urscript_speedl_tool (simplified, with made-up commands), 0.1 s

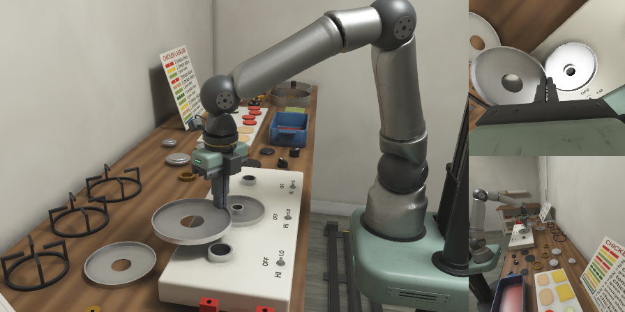R -25 406 743, 0 100 0, 72 0 70, 2. Base. Camera 518, 0 38 93, 100 -1 0

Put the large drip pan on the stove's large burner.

speedl(in_tool([-0.146, -0.025, 0.019, -0.03, -0.02, -0.66]), a=5)
rq_move(255)
set_base([0.000, 0.000, 0.00])
